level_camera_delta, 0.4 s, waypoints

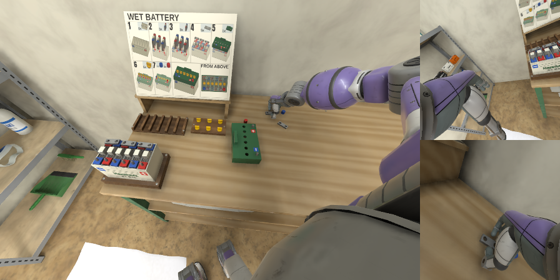R 312 518 555, 0 100 0, 2 0 100, 16, tips 17 25 106, 17 69 107, 6 43 74, -10 40 66. L -480 275 -14, 0 100 0, 46 0 -89, 96, tips 15 12 123, 21 -106 124, 4 -106 125, -13 -107 122. Base. Head -27 53. Camera 1370, 0 80 60, 100 0 0

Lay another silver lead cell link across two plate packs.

R500506500500500500496t501505500i501496500m500500499r500500499 L500500500500500500500 B500500500 E500500
